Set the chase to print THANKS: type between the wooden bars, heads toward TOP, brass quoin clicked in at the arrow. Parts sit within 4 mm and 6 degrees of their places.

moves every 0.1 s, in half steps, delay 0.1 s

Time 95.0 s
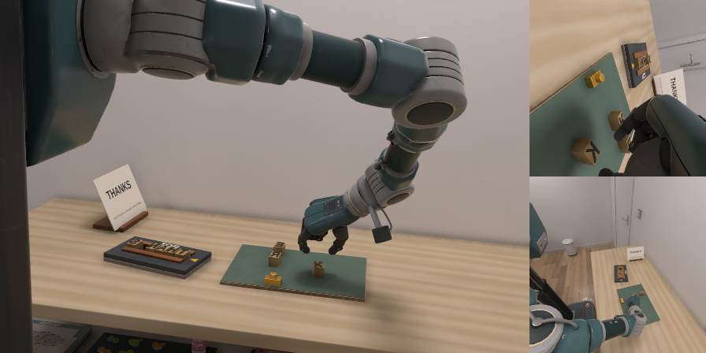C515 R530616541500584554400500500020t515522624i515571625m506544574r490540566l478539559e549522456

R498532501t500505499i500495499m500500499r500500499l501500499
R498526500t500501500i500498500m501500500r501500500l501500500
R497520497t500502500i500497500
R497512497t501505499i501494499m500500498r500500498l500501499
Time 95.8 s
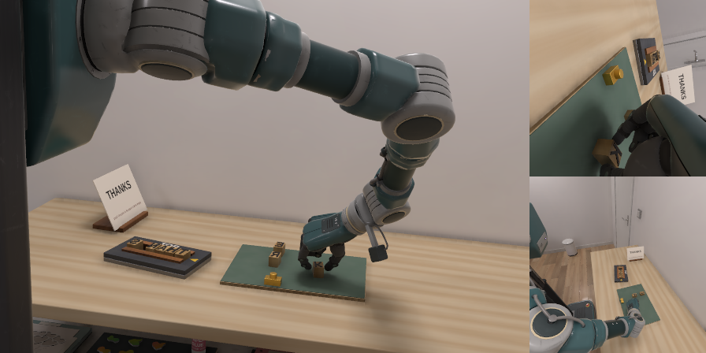C515 R530624541501584554400500502015t515526625i516567625m506544574r490540566l479539560e547528458

R499496498
R500490494
R501490494
hold
hold
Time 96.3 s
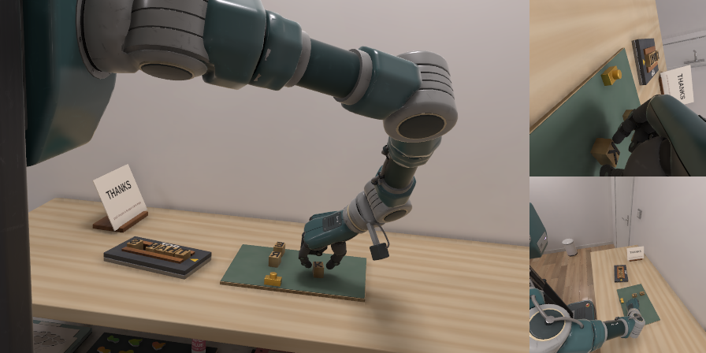C515 R531623541501584554400500502016t515526624i516568625m506544574r490540566l479539560e548527457

R496498499
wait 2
Rt500503500i500499500
Rt500506500i500497500
hold
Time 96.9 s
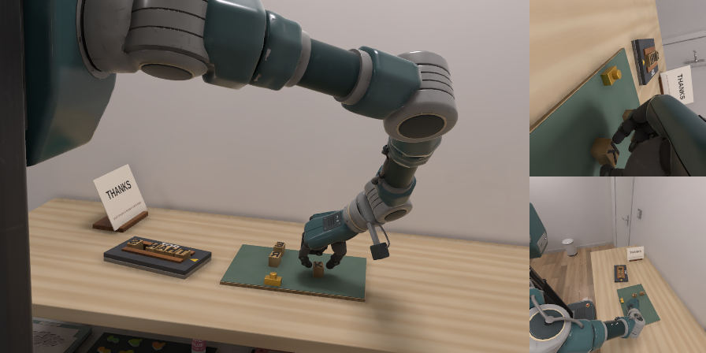C515 R531623541501584554400500502014t515527624i516568625m506544574r490540566l479539560e548527457

Rt500505500i500496500
Rt500505500i500496500
hold
Rt500502499i500498499
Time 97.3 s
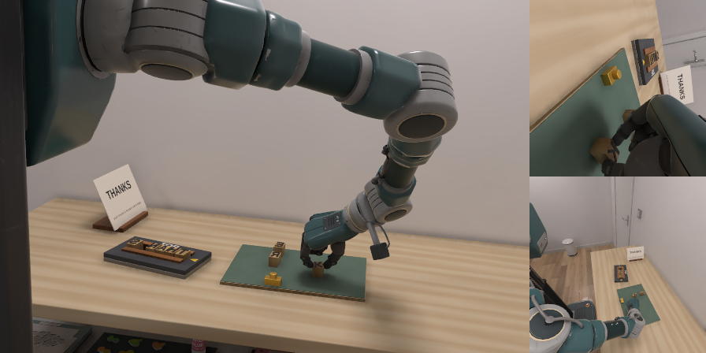C515 R531623541501584554400500502007t515532625i516565626m506544574r490540566l479539560e548527457

Rt501506498i501494498m500500498r500500498l500500498
Rt501511496i501490497m500500497r500500497
Rm500500497l501500497
R497496497i501490497m500500497r500500497l501501497
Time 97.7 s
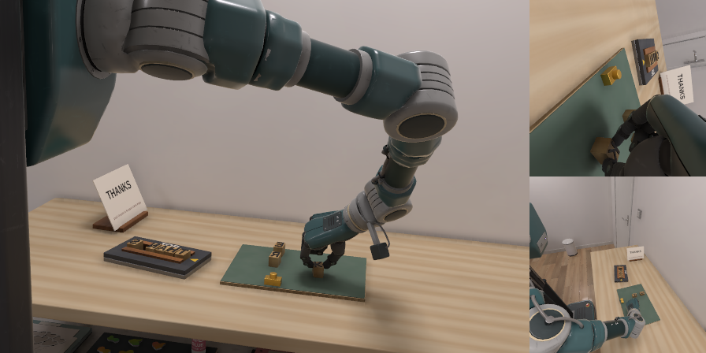C515 R531623541501584554400500502006t515533624i516564625m506544572r490540564l479539558e548527457

R497488497500504500500m500500497r500500497
R497482497500510500500m500500497l501500498
R496486499500520500500m500500497r500501497l500500498
R496492499500528498500
